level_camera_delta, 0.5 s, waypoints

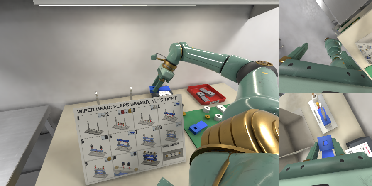R 81 359 555, -46 89 -6, -1 6 100, 43. L -484 165 -67, 0 100 0, 66 0 75, 110. Base. Head -49 35. Camera 567, 0 58 81, 100 0 0

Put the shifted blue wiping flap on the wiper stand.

R309446491504483505490 L500500500500500500500 B500500500 E501500
